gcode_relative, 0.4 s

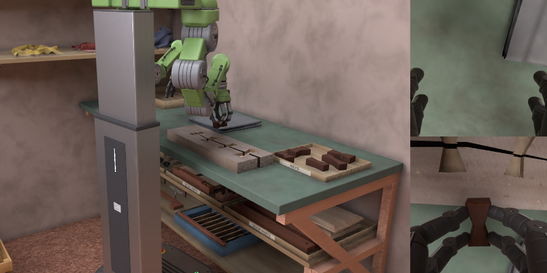R 341 -70 923, 1 -1 -100, 8 100 -1, 19, tips 18 -17 146, 18 18 146, -18 18 146, -18 -18 146. L 459 337 948, 0 0 -100, 0 -100 0, 126, tips 18 74 147, 18 -74 147, -18 -74 147, -18 74 147. Base. Camera -1056 -1336 1425, 69 67 -29, 70 -71 1

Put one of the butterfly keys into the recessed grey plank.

T1 G91 G1 X-58.7 Y57.5 Z-3.3 A0.3 B0.2 C-9.9 S4.2
